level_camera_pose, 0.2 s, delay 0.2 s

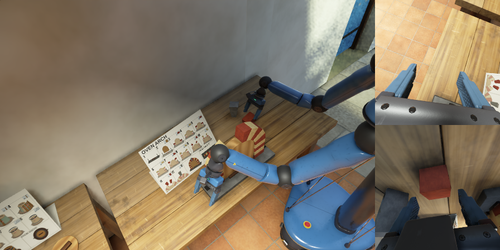R 227 1129 1039, -41 87 -28, 57 0 -82, 78. L -85 957 426, -39 83 -41, -72 0 69, 78. Base. Camera 1194, -12 74 66, 99 16 0
R557782510459587472557500418078 L479739357461583459428500569078 B500500500

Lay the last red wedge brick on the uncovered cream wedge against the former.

R555792509459587472557500418042
